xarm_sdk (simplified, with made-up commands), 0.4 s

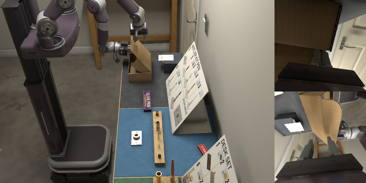R 501 5 228, 2 42 -91, -100 -1 -2, 46. L 489 100 97, 99 -3 -14, 3 100 1, 6. Base. Camera 567 -1591 1153, -5 77 -63, 100 2 -6
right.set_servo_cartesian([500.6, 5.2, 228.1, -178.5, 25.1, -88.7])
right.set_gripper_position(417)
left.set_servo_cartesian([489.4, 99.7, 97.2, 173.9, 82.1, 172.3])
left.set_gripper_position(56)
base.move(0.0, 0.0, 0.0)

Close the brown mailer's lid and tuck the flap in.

right.set_servo_cartesian([491.0, 6.0, 225.2, -178.6, 25.1, -89.7])
left.set_servo_cartesian([489.8, 99.8, 97.2, 173.7, 82.3, 172.2])
left.set_gripper_position(43)
